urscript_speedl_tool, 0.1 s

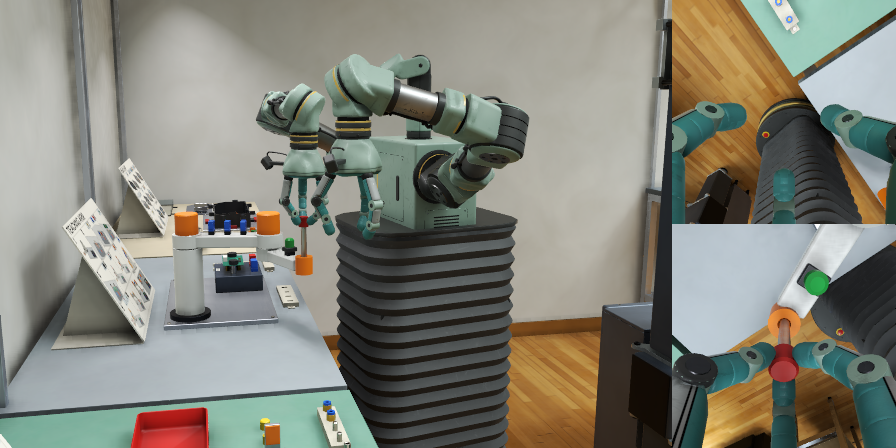R -71 265 1514, -2 100 0, 81 2 59, 16, tips 0 -16 146, 14 8 146, -14 8 146. L 28 223 1187, 0 100 0, -100 0 -10, 62, tips 0 38 146, 34 -19 147, -34 -19 147. Base. Camera 522, 0 18 98, 100 1 0

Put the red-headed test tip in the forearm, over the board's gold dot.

speedl(in_tool([-0.001, 0.001, 0.077, 0.00, 0.00, 0.00]), a=5) # right
rq_move(254) # right
set_thumb([0.000, 0.000, 0.000]) # right
set_index([0.000, 0.000, 0.000]) # right
set_middle([0.000, 0.000, 0.000]) # right
speedl(in_tool([0.000, 0.000, 0.000, 0.00, 0.00, 0.00]), a=5) # left
rq_move(145) # left
set_thumb([0.000, 0.000, 0.000]) # left
set_index([0.000, 0.000, 0.000]) # left
set_middle([0.000, 0.000, 0.000]) # left
set_base([0.000, 0.000, 0.00])
